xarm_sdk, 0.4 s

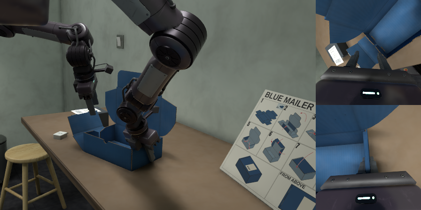R 485 -90 22, 48 2 -88, 4 -100 0, 9. L 442 154 158, 38 13 -92, -68 -63 -37, 56. Base. Camera -223 -714 427, 74 63 -23, 65 -76 4
right.set_servo_cartesian([484.8, -90.0, 21.7, -179.9, -28.6, 2.5])
right.set_gripper_position(72)
left.set_servo_cartesian([442.2, 154.1, 157.8, -157.9, -8.4, -50.9])
left.set_gripper_position(432)
base.move(0.0, 0.0, 0.0)

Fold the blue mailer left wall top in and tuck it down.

right.set_servo_cartesian([484.8, -89.8, 16.9, -180.0, -29.8, 2.6])
right.set_gripper_position(61)
left.set_servo_cartesian([439.1, 202.0, 161.1, -168.6, -21.8, -32.2])
base.move(-0.1, 0.0, 0.0)
